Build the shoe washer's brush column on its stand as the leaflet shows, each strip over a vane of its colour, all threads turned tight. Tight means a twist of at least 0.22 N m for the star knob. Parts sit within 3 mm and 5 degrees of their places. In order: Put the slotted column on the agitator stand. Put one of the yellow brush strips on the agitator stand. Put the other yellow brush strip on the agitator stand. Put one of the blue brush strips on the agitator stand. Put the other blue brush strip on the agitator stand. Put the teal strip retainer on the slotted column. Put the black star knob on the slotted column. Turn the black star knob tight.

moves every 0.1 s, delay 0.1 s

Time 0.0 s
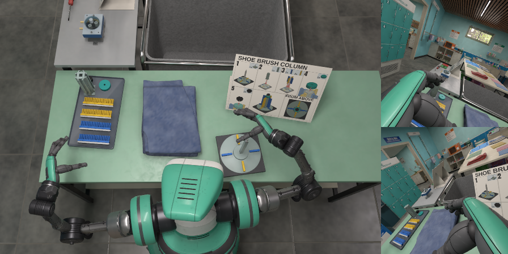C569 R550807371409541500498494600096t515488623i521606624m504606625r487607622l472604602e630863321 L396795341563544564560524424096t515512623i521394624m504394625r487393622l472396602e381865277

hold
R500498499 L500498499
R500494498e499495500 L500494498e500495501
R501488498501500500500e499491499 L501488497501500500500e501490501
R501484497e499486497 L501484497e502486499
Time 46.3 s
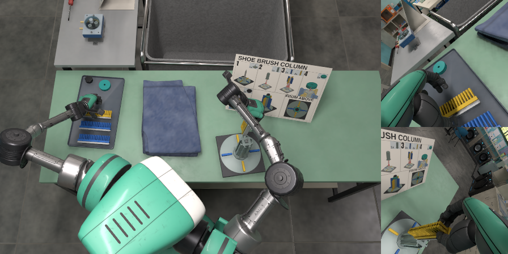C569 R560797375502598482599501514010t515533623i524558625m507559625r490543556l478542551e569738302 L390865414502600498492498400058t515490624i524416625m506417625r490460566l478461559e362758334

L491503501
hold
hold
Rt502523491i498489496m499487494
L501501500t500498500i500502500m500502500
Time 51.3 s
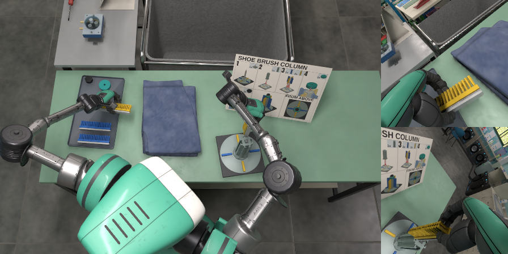C569 R561797375504598479599498513010t515533623i523558625m506558625r490543556l478542551e568738304 L419853411517598486478490403038t515480624i524427625m506427625r490457556l478458551e363757336

L556480490494508489500
R500499500i498490496 L555481490495507489500
Rt502522491 L555481490495507489500
L555481490495507488500
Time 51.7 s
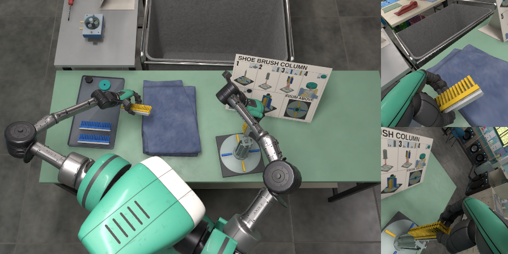C569 R561798375504598479599498513010t515533623i523558625m506558625r490543556l478542551e568739304 L446843407531592475464487408038t515480624i524427625m506427625r490457556l478458551e365763343

L556481490496507488500
L556482490496507488500
L555481490496507488500
L555481490496506488500
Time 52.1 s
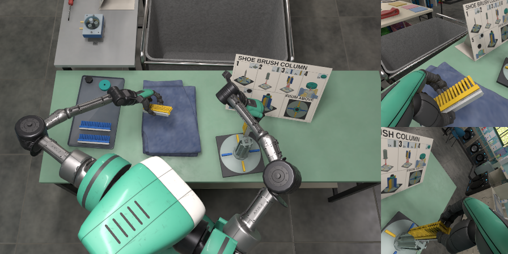C569 R561798375504598479599498513010t515533623i523558625m506558625r490543556l478542551e568739304 L468836403542584467454488412038t515480624i524427625m506427625r490457556l478458551e369769349

L555482490497506487500t503472492i498514497
L555482490497506487500
L554482490497506488500
L549484491497505489500e524515520
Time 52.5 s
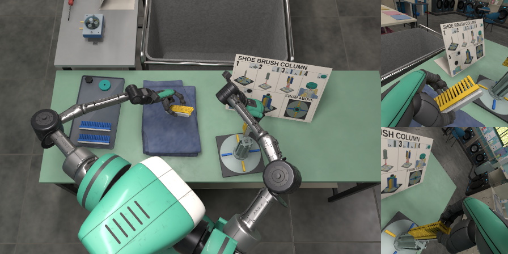C569 R561798375504598479599498513010t515533623i523558625m506558625r490543556l478542551e568739304 L492828398553574458444493418038t515479624i524427625m506427625r490457556l478458551e377777359

L542486493498504490500
L530490495499502493500
L518494496499501495500
L508496498
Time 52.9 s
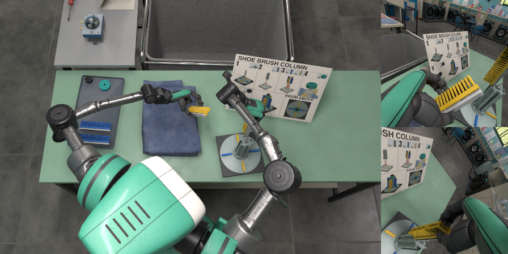C569 R561798375504598479599498513010t515533623i523558625m506558625r490543556l478542551e568739304 L510823395559565453439498421038t515479624i524427625m506427625r490457556l478458551e388784367

L502498499500500499500
hold
hold
R500500500501501500500
hold
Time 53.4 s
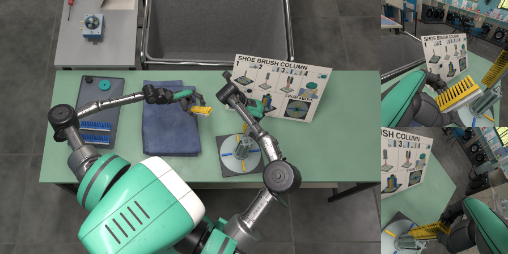C569 R561798375504598480599498513010t515533623i523558625m506558625r490543556l478542551e568739304 L510822395560564452439499421038t515479624i524427625m506427625r490457556l478458551e388784367

R500499499502500500500
hold
hold
hold
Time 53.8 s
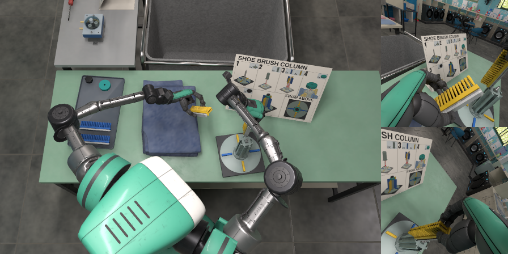C569 R561798375504598482599498512010t515533623i523558625m506558625r490543556l478542551e569738303 L510822395560564452439499421038t515479624i524427625m506427625r490457556l478458551e388784367

L500500500
hold
R499500501
R499501500
R500503500
R500504500
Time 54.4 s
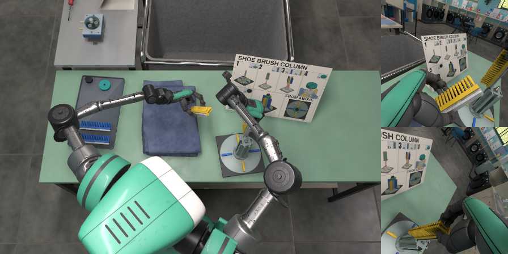C569 R561798375504598482599498512010t515533623i523558625m506558625r490543556l478542551e569739303 L510823395560564453439499421038t515479624i524427625m506427625r490457556l478458551e388784367

R500504500
R500504499
R500504499
R500503500t501523491i499488495
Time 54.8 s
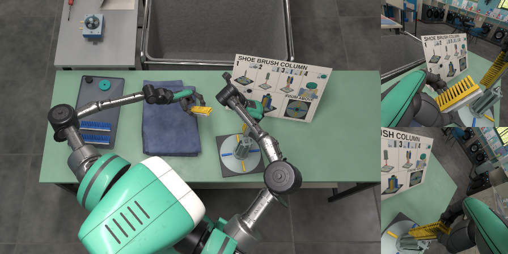C569 R561800375504598482599498513010t515533623i523558625m506558625r490543556l478542551e569739304 L510823395560564452439499421038t515479624i524427625m506427625r490457556l478458551e388784367

R500501500
hold
Ri497490496
hold
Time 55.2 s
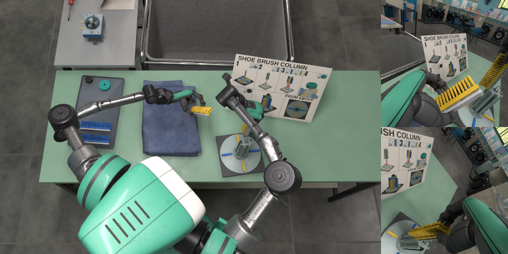C569 R561801375504598481599498513010t515533623i525557625m506558625r490543556l478542551e569740304 L510823395560564452439499421038t515479624i524427625m506427625r490457556l478458551e388784367

hold
hold
R500508500
R500518499
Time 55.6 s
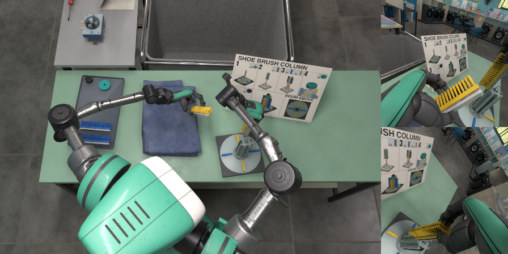C569 R561801375504598482599498513010t515533623i523558625m506558625r490543556l478542551e569740304 L510823395560564452439499421038t515479624i524427625m506427625r490457556l478458551e388784367

R500529499501501500500e501509504
R500537499e500512506
R500540499
R500541499500501500500
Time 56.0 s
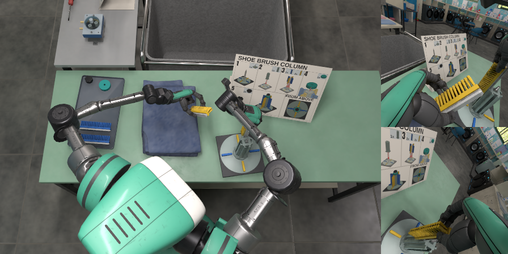C569 R561812375504598482599498512010t514533623i523558625m506558625r490543556l478542551e569744305 L510823395560564453439499421038t515479624i524427625m506427625r490457556l478458551e388784367

R500539500
R500538499
R500530499501500500500
R499521500
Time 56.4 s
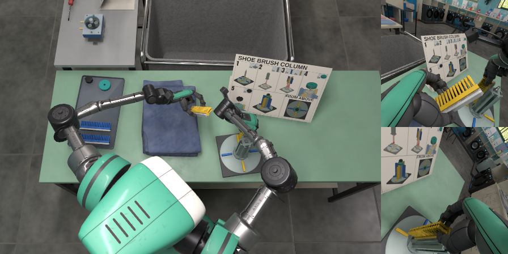C569 R561830375504598482599498511010t514533623i523558625m506559625r490543556l478542551e570753309 L510823395560564453439499421038t515479624i524427625m506427625r490457556l478458551e388784367

R499513500
R500507499
R500502500
R500500500
